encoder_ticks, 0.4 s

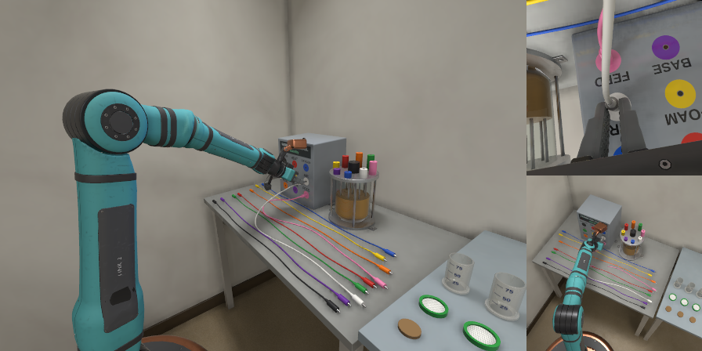R joints -42 7 110 -64 21 76, 702 473 886, 78 26 -57, -31 95 0, 12. Base. Camera 345 -469 1251, 19 93 -31, 97 -22 -7
1574,2123,3305,1320,2291,2914,12,0,0,2048

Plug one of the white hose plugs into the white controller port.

1570,2142,3287,1278,2317,2914,0,0,0,2048
